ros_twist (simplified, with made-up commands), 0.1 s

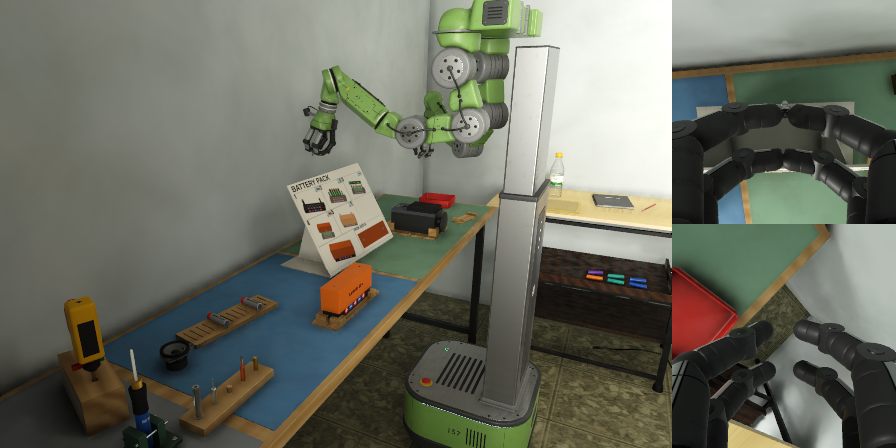R 419 -485 216, 26 -21 -94, 72 -61 34, 14, tips 18 -15 147, 18 15 146, -18 15 147, -18 -15 147. L 528 238 318, 27 1 -96, -11 -99 -4, 3, tips 18 10 131, 18 -9 131, -18 -7 130, -18 6 130. Base. Camera -357 1649 599, 48 -82 -30, -87 -50 -2

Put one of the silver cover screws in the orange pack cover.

right_twist: {linear: {x: 0.000, y: 0.000, z: 0.000}, angular: {x: 0.00, y: 0.00, z: 0.00}}
right_gripper: {position: 0.015}
right_thumb: {thumb_x: 0.000, thumb_y: 0.000, thumb_z: 0.000}
right_index: {index_x: 0.000, index_y: 0.000, index_z: 0.000}
right_middle: {middle_x: 0.000, middle_y: 0.000, middle_z: 0.000}
right_ring: {ring_x: 0.000, ring_y: 0.000, ring_z: 0.000}
left_twist: {linear: {x: -0.058, y: 0.255, z: 0.011}, angular: {x: -0.13, y: 0.03, z: 0.57}}
left_gripper: {position: 0.000}
left_thumb: {thumb_x: 0.000, thumb_y: 0.000, thumb_z: 0.000}
left_index: {index_x: 0.000, index_y: 0.000, index_z: 0.000}
left_middle: {middle_x: 0.000, middle_y: 0.000, middle_z: 0.000}
left_ring: {ring_x: 0.000, ring_y: 0.000, ring_z: 0.000}
cmd_vel: {linear: {x: 0.000, y: 0.000}, angular: {z: 0.00}}
